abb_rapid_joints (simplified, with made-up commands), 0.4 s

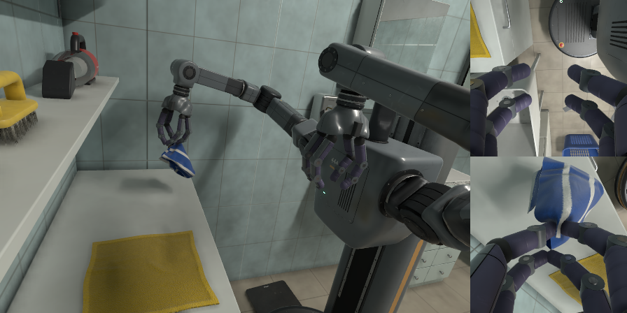R joints -25 108 40 91 -75 93 48, 587 -435 1110, 18 1 -98, -80 59 -14, 0, tips 22 3 173, 22 22 174, -22 4 177, -22 -8 177. L joints 139 54 -90 128 -44 102 -105, 260 90 1188, 4 0 -100, -100 8 -4, 46, tips 22 32 176, 22 -32 176, -22 -32 176, -22 33 176. Torso joints 555. Camera 690 588 1445, -32 -88 -35, -95 30 11
T_ROB_R: MoveAbsJ [-25.0,107.7,39.7,91.0,-75.0,92.6,48.1], v10, fine, tool0;
T_ROB_R: g_MoveTo 0.0;
T_ROB_R: Set_thumb [21.8,3.3,173.4];
T_ROB_R: Set_index [22.1,22.3,173.8];
T_ROB_R: Set_middle [-22.1,4.2,176.6];
T_ROB_R: Set_ring [-22.1,-8.3,176.6];
T_ROB_L: MoveAbsJ [139.5,54.4,-89.7,128.3,-43.8,101.8,-105.5], v10, fine, tool0;
T_ROB_L: g_MoveTo 45.7;
T_ROB_L: Set_thumb [22.1,32.4,175.7];
T_ROB_L: Set_index [22.1,-32.4,176.2];
T_ROB_L: Set_middle [-22.1,-32.5,176.1];
T_ROB_L: Set_ring [-22.1,32.6,175.7];
Set_torso [554.9];

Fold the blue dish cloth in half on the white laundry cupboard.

T_ROB_R: MoveAbsJ [-22.5,109.6,42.2,86.8,-73.0,95.2,62.6], v150, fine, tool0;
T_ROB_R: Set_thumb [22.0,22.0,161.5];
T_ROB_R: Set_index [22.1,-7.7,160.9];
T_ROB_R: Set_middle [-22.1,-33.4,152.7];
T_ROB_R: Set_ring [-22.1,28.7,153.7];
T_ROB_L: g_MoveTo 46.1;
T_ROB_L: Set_thumb [22.1,32.9,176.4];
T_ROB_L: Set_index [22.1,-32.3,176.3];
T_ROB_L: Set_middle [-22.1,-32.8,176.3];
T_ROB_L: Set_ring [-22.1,32.8,175.6];
